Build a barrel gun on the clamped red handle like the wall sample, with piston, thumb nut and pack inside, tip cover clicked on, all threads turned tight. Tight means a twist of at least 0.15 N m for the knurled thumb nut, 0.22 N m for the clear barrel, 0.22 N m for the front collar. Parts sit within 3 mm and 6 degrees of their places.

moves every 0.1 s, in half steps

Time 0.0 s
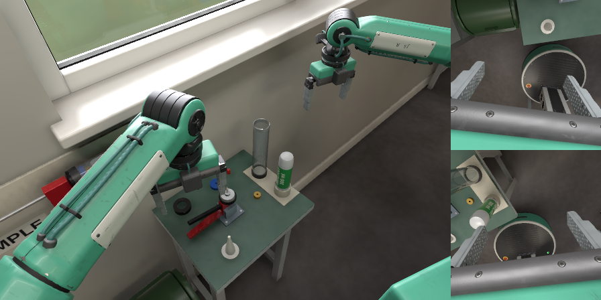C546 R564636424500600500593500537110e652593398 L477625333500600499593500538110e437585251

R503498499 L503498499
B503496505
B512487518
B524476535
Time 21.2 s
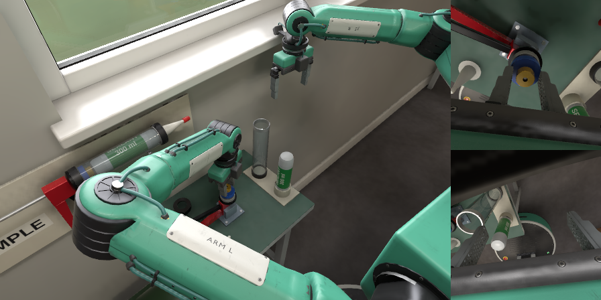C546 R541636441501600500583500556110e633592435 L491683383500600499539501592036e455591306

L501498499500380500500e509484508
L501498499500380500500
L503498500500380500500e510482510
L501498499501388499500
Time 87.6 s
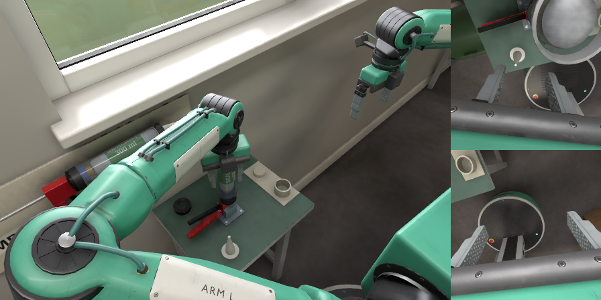C546 R589630408500600499583501556110e677592431 L492652362500600500596500528056e453578280

L496588452500492500500e481538479
L496590455500492500500
L498590456500492500500
L501590456500494500500e478564482
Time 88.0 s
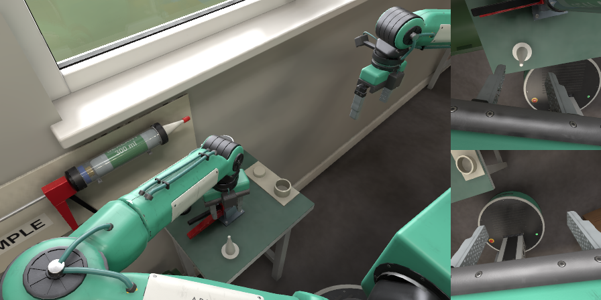C546 R589630408500600499583501556110e678592431 L491671353500600500594500533056e449587276

L501580465500496500500e481562488
L500564480500496500500
L500540492
L500516497
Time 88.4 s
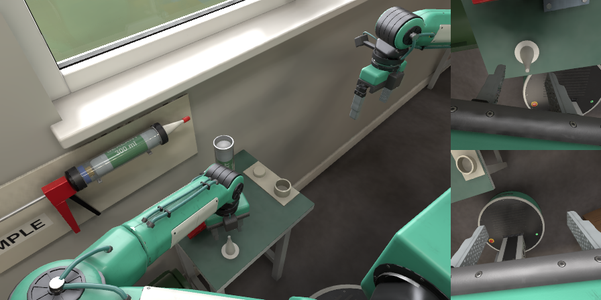C546 R589630408500600499583501556110e677592431 L491686348500600500593500536056e446596274

L500502500
hold
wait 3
L503498500
hold
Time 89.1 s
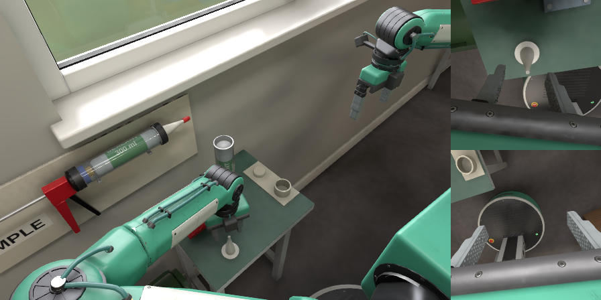C546 R589630408500600499583501556110e677592431 L491686348500600500593500536056e446597275

hold
hold
L504520496e496522504
L507542496e493542510
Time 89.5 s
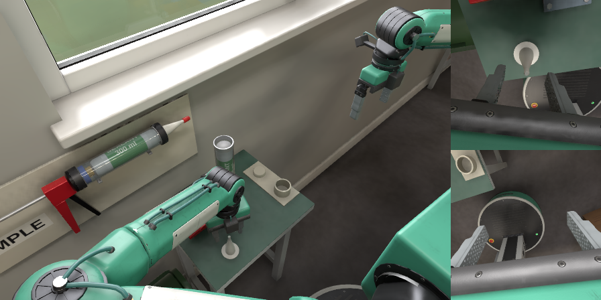C546 R589630408500600499583501556110e677592431 L492689348500600500593500535056e446598275

L506558494e492544511
L503562497
L501564499
L500562500
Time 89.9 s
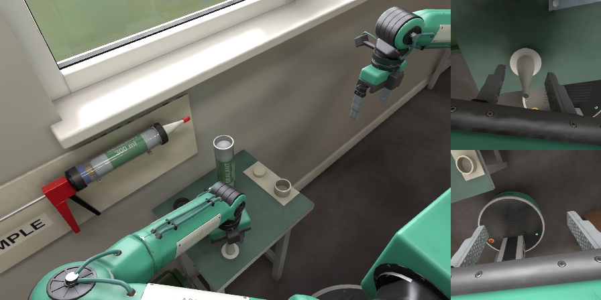C546 R589630408500600499583501556110e677592431 L492703347500600500594500535056e445607278

L500552500
L501538499
L501520499
L501506499e499512499
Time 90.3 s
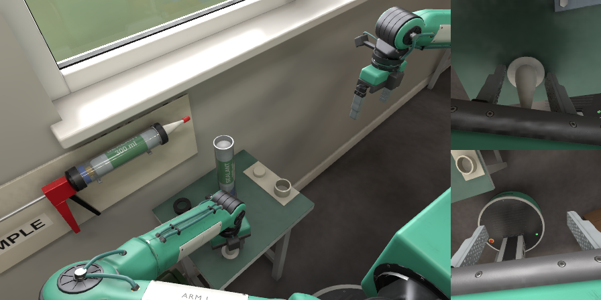C546 R589630408500600499583501556110e677592431 L492710347500600500594500535056e444611281

hold
hold
L501498499500500500469
hold
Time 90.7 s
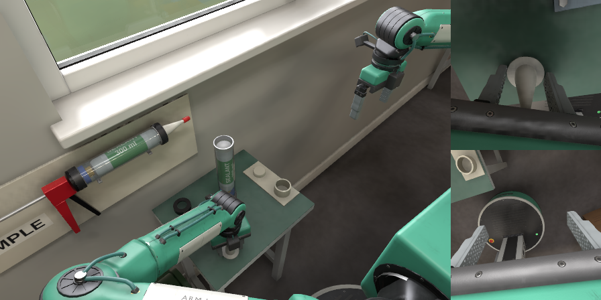C546 R589630408500600499583501556110e677592431 L492710347500600500593500535041e444612280

hold
hold
L500494500
L500468500
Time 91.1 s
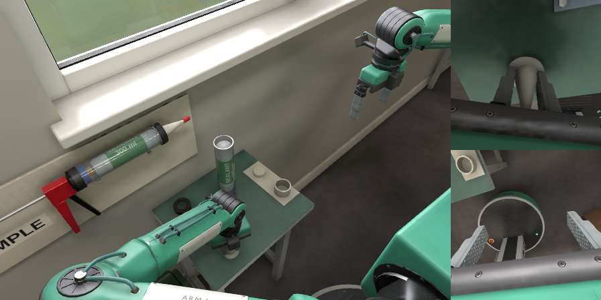C546 R589630408500600499583501556110e677592431 L492709348500600500593500536028e444612280

L501438501500498500495
L503412508500494500500
L505400515500492500500e504452493
L505394521500492500500e509448503
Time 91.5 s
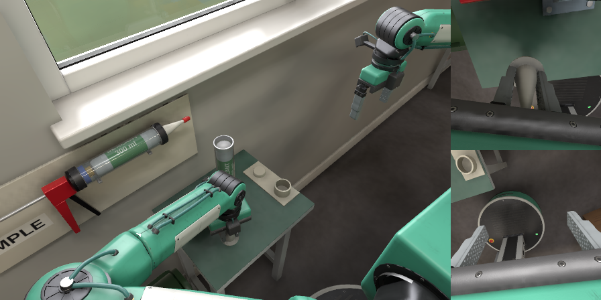C546 R589630408500600499583500556110e677592431 L492690350500600500592500540028e445605277

L505392524500492500500e509450503
L506392523500490500500e510456504
L505392521500490500500e511456505
L505394521500490500500e513454507
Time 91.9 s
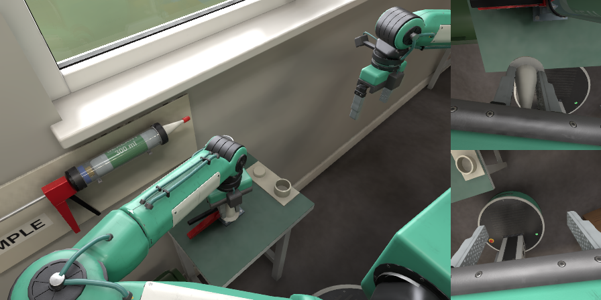C546 R589630408500600499583501556110e677592431 L493667355500600500589500546028e447594277

L505394521500490500500e514452508
L506394523500490500500
L507392521500492500500
L506394523500492500500
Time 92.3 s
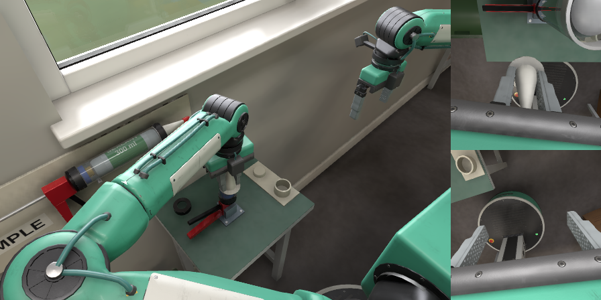C546 R589630408500600499583501556110e677592431 L494645360500600500585500552028e450585278

L505396527500490500500e522452521
L503404537500490500500
L499416550500488500500
L491442569500486500500
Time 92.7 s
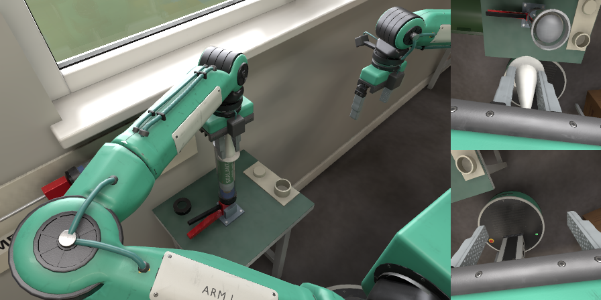C546 R589630408500600499583500556110e677592431 L494626370500600500581500559028e454575284

L484468582500486500500e527480567
L486496570501488501500
L488510547501492501500
L495510520501496501500
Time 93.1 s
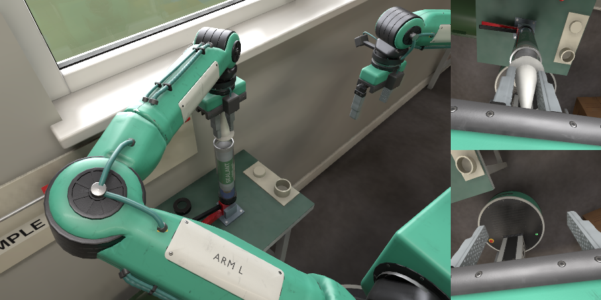C546 R589630408500600499583501556110e677592431 L491625383500600500576500565028e459573296

L497502503
L500498497
hold
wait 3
L501500496
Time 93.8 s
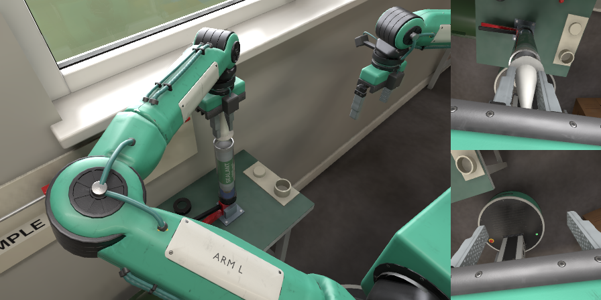C546 R589630408500600499583501556110e678592431 L491625384500600500576500565028e459573296

hold
hold
hold
L500510497
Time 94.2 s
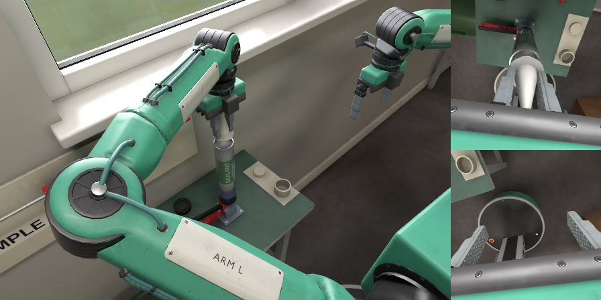C546 R589630408500600499583501556110e677592431 L491626383500600500576500565028e459573296

L499520496
L499520496
L500514497
L501512499
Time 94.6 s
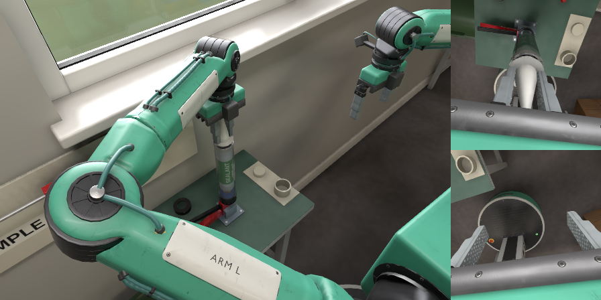C546 R589630408500600499583501556110e677592431 L490630383500600500576500565028e458575296

L501512499
L500510497
L500508497
hold
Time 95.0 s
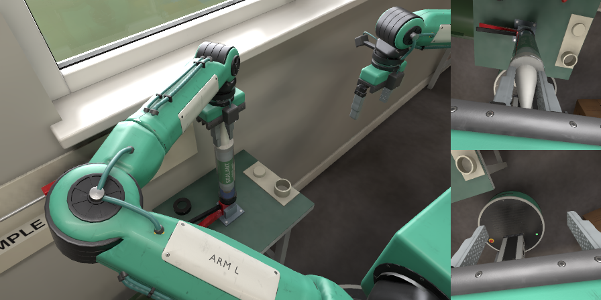C546 R589630408500600499583501556110e677592431 L490632383500600500576500565028e457576296

L501500499
hold
hold
L500498497500500500540
L500498497500500500540
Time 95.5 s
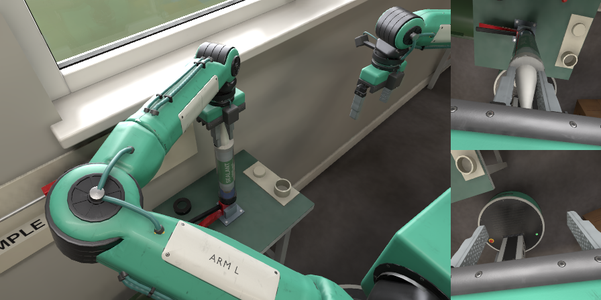C546 R589630408500600499583501556110e677592431 L490632383500600500576500565039e457577296

L501498499500500500540
L501498499500500500527
hold
hold
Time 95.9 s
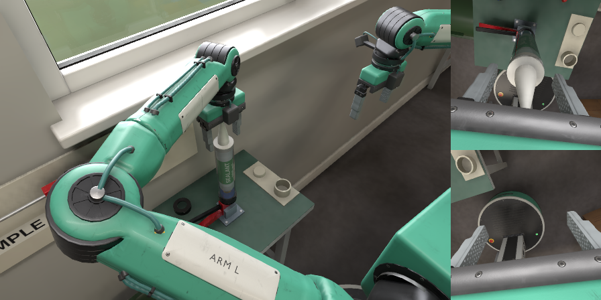C546 R589630408500600499583501556110e677592431 L490632383500600500576500565076e457577296

hold
hold
L503486497
L504460496e508482500
L497454500500498500500e508480500
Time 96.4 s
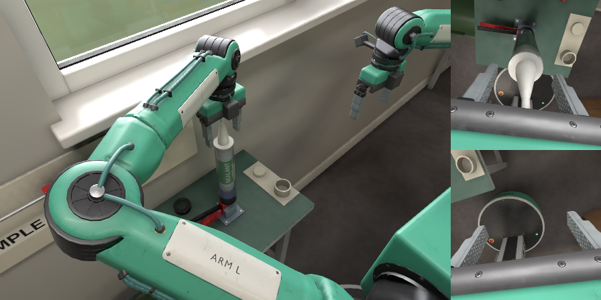C546 R589630408500600499583501556110e677592431 L491627383500600500576500565076e458575296

L482472507500494500500e504492504
L461506515500490500500e499508507
L444534521500486500500
L438554515500486500500
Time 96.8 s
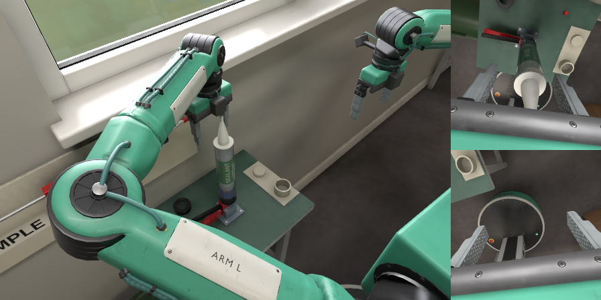C546 R589630408500600499583501556110e677592431 L482630387500600499570500571076e458575297

L442566502500488500500
L447574488
L452580478503498500500e477538478
L457586472e478538474
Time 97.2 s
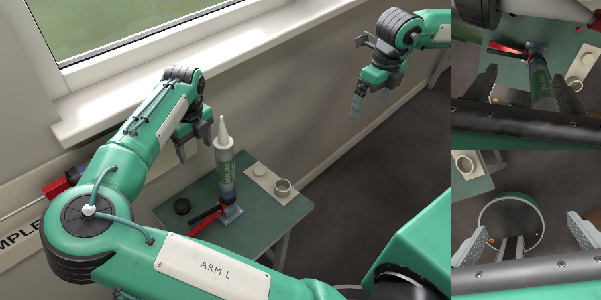C546 R589630408500600499583501556110e678592431 L470647384500600500567500574076e453584294

L464588471501504501500e480542478
L474590472499512501500e483542483
L484590473500518500500e484542488
L492590473500522500500e486542489
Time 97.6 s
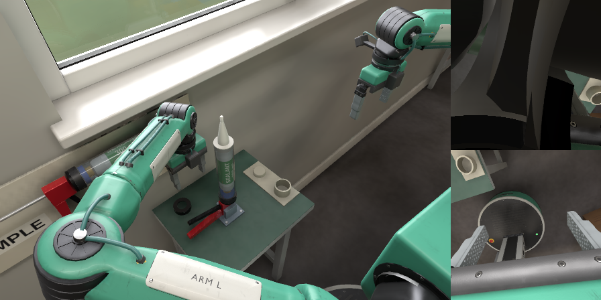C546 R589630408500600499583501556110e678592431 L465667378500600500574500567076e449592289

L492592473501524501500e487544490
L490594476501526501500e489546492
L484596479500526500500e492546500
L480596486500526500500e494544509
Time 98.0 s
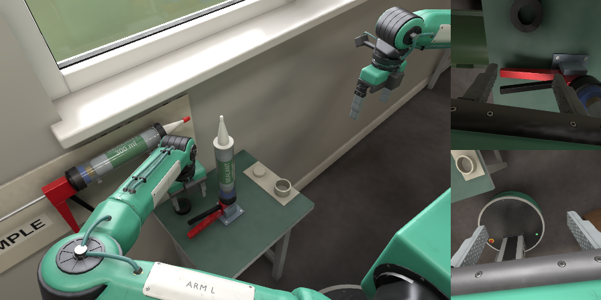C546 R589630408500600499583501556110e678592431 L463688373500600500586500552076e447602287

L474594492500526500500e496544513
L474582498501524501500e497540514
L479564499501520501500
L486540500501514501500
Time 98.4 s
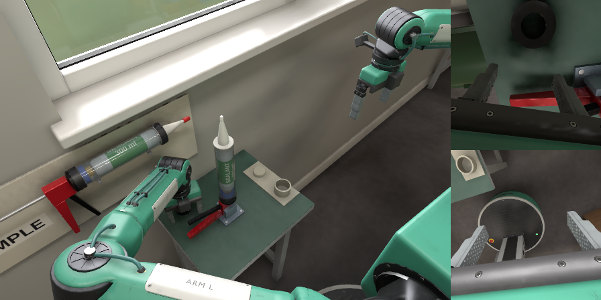C546 R589630408500600499583501556110e678592431 L458704373500600500593500537076e446610289

L496516499
hold
hold
hold
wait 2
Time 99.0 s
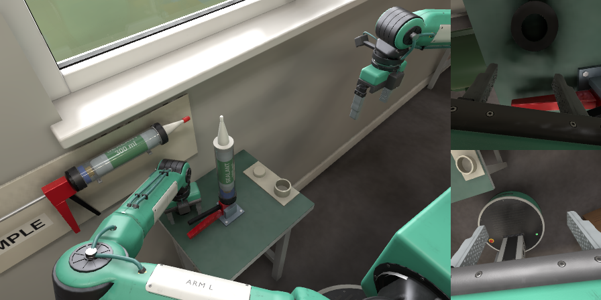C546 R589630408500600499583501556110e678592431 L457705373500600500593500536076e446611289

L500496500
hold
hold
hold
L495506517
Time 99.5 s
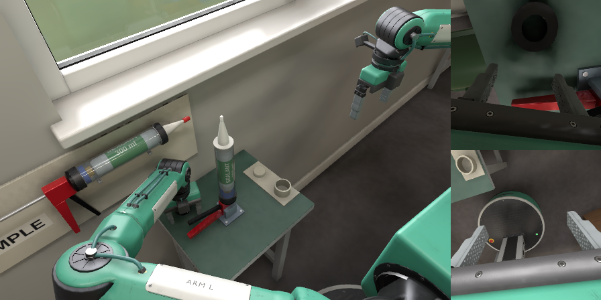C546 R589630408500600499583501556110e678592431 L457705373500600500593500536076e446611289

L489514537
L485518550
L483514553
L485514544500500500500e515512548
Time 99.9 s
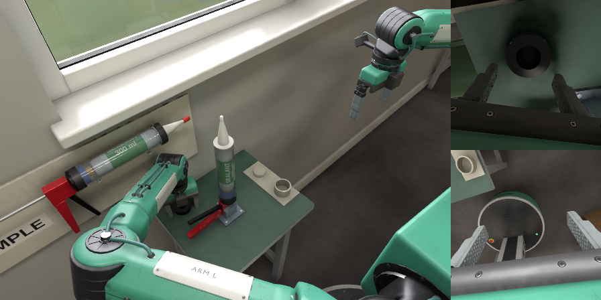C546 R589630408500600499583501556110e677592431 L454708383500600500593500536076e448614298

L489512528
L495508514
hold
hold
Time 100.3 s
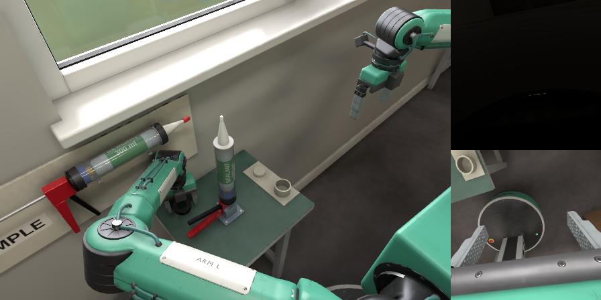C546 R589630408500600499583501556110e678592431 L452711387500600500594500535076e449616303

hold
hold
L500498497500500500475
hold
L501498499
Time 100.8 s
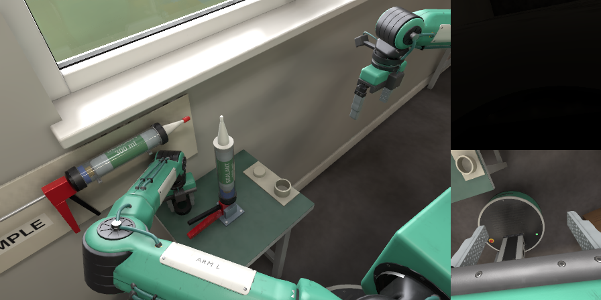C546 R589630408500600499583501556110e678592431 L452711387500600500594500535058e449616302

hold
L503496497
L511486494500494500500
L524474487500486500490
L545464474500476500500
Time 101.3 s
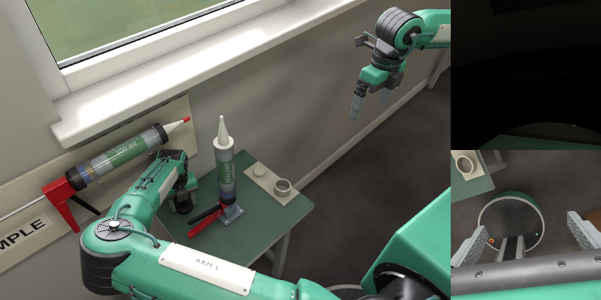C546 R589630408500600499583501556110e678592431 L455708386500600500592500540058e449614301

L560456464500466500500
L555438467500462500500e495460473
L538420475499466499500e498454476
L520408486499472499500e500458477
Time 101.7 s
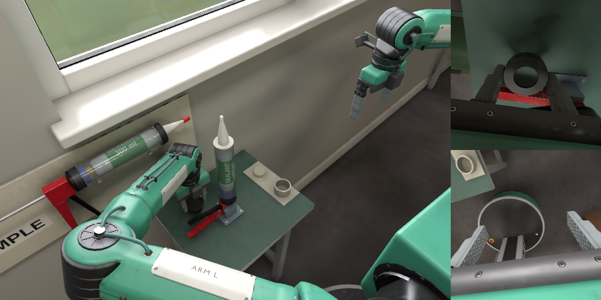C546 R589630408500600499583501556110e678592431 L465695380500600500579500562058e448606295

L510404493499480499500e503458483
L504398501500484500500e505456489
L503396506500488500500e507458493
L504398507500492500500e508460497
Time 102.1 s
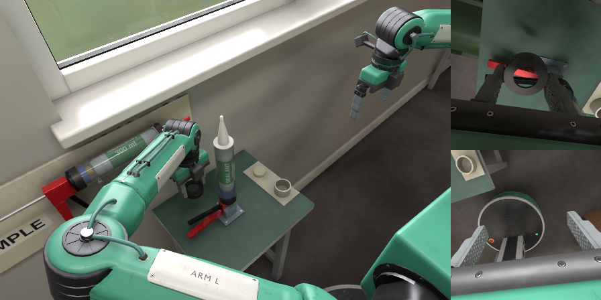C546 R589630408500600499583501556110e677592431 L466674380500600500570500571058e448596291

L507398510500494500500e511460505
L510398513e513462510
L514398514e516460512
L519396512e519458515
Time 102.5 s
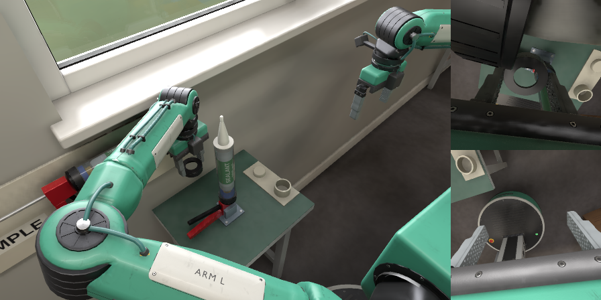C546 R589630408500600499583501556110e677592431 L468653383500600500568500573058e451588291

L523392511e520456514
L524394509e520458517
L524398509e523458519
L523398511499502499500e526458519
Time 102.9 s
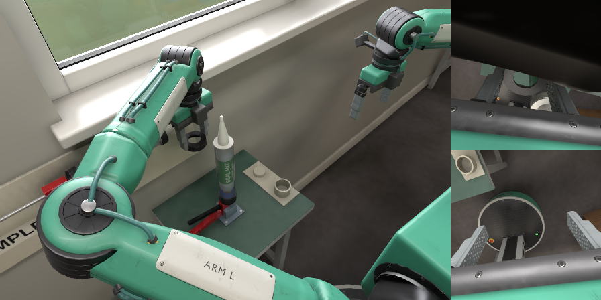C546 R589630408500600499583501556110e678592431 L473631385500600500568500573058e455578294

L524394512500504500500e529458522
L531396508500506500500e527460521
L541408498500508500500e527462518
L556434485500510500500
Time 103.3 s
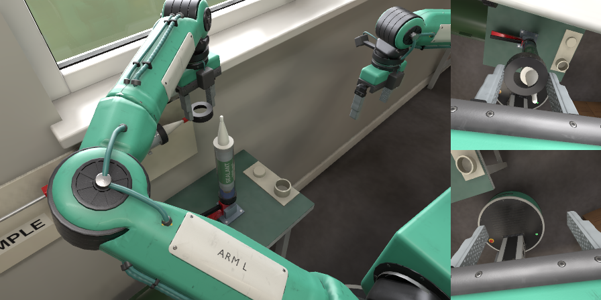C546 R589630408500600499583501556110e678592431 L479610387500600500571500570058e461569297

L566460478500512500500
L555492478500510500500
L536520482
L515542490
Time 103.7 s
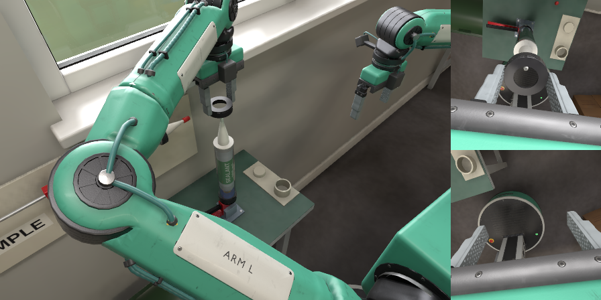C546 R589630408500600499583501556110e677592431 L490607384500600500575500566058e462567296

L503550497e490518502
L497554500500502500500e490518502
L499552499e489520503
L500550497500500500500e489520503
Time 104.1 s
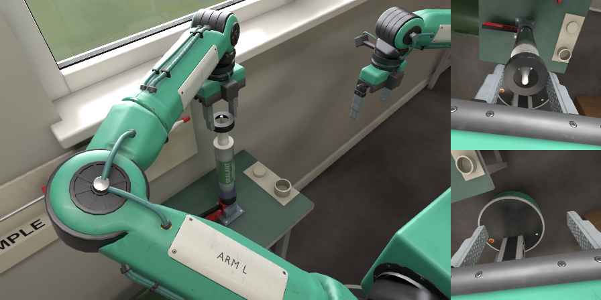C546 R589630408500600499583501556110e677592431 L490618383500600500576500565058e460571296

L500542497
L501526499
L501508499
hold
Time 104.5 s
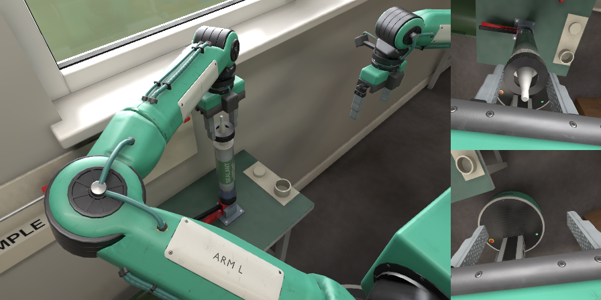C546 R589630408500600499583501556110e678592431 L490624383500600500576500565058e459573296

hold
hold
hold
L500498497
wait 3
L501514496
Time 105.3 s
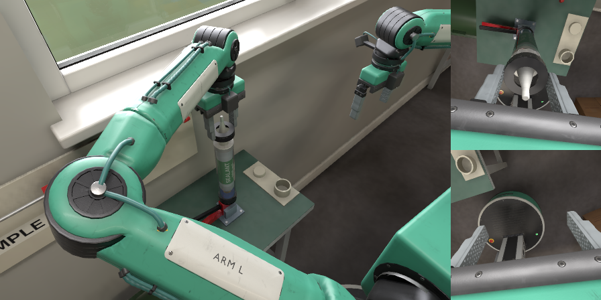C546 R589630408500600499583501556110e678592431 L490624383500600500576500565058e459573296

L501526496
L500526497
L499518499
L500514497
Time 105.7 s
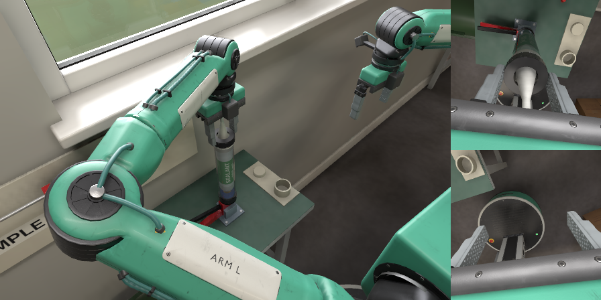C546 R589630408500600499583501556110e678592431 L490629383500600500576500565058e458575296

L501510499500504500500
L501508499500528500500
L501506499501556501500e496512504
L500506497501568501500
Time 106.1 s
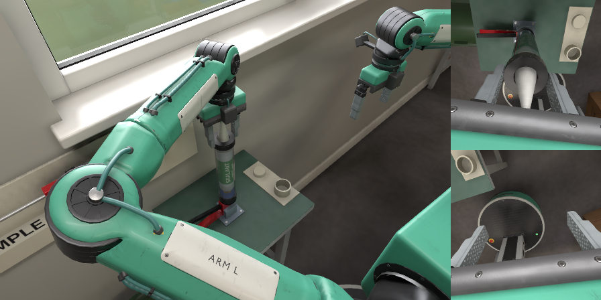C546 R589630408500600499583501556110e678592431 L490632383500600500587500548058e457577296

L500506497500570500500
L500506497500570500500
L500506497500566500500e496514507
L500506497500542500500
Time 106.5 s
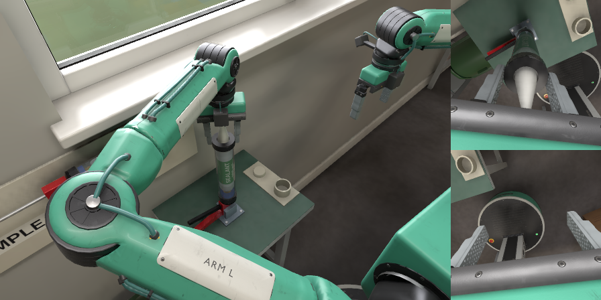C546 R589630408500600499583501556110e678592431 L490633383500600500600500500058e455581297

hold
hold
hold
L500506497499546501500
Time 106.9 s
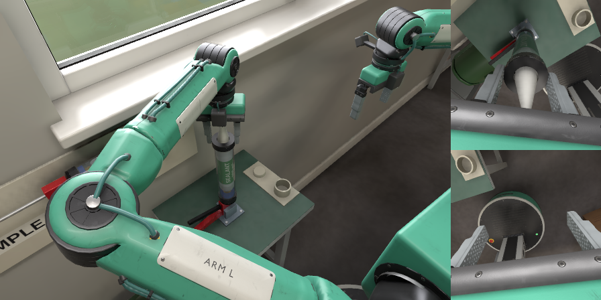C546 R589630408500600499583501556110e677592431 L490633383500600501600500493058e455581297

L500506497499590501500e494522509
L500506497500608500500
L500506497501610501500e494522509
L500504497501612501500
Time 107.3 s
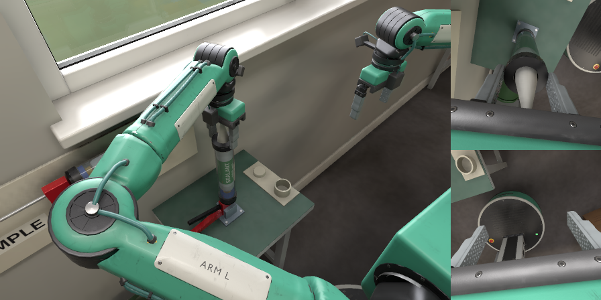C546 R589630408500600499583501556110e677592431 L490633383501600500570499428058e454585298

L500504497501612501500e496520507
L500504497501612501500
L500504497501610501500e494520506
L500504497501610501500
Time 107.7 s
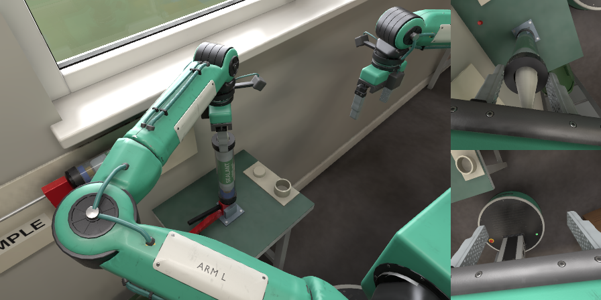C546 R589630408500600499583501556110e677592431 L490633383501600499495499400058e453589299

L501504496501612501500e494520503
L501504496503612500500
L501504496503612500500e496520504
L501504496501610499500
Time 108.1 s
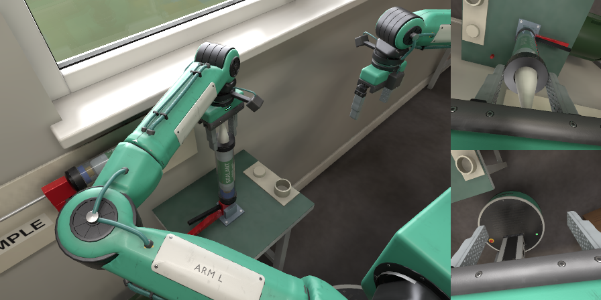C546 R589630408500600499583501556110e678592431 L490633383500600500424499436058e452593300

L501504496500610500500e497518506
L501504496500612500500
L501504496500604500500e497520506
L499504496500566500500
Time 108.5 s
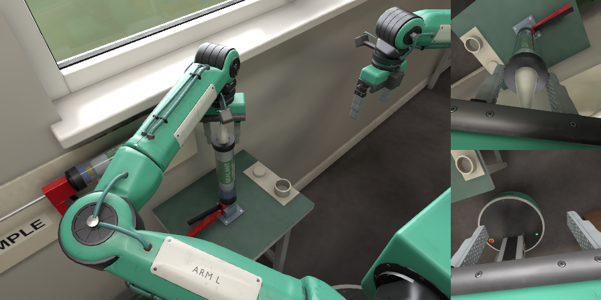C546 R589630408500600499583501556110e678592431 L490633383500600500400500509058e451596301

hold
hold
hold
L501504496500500500514
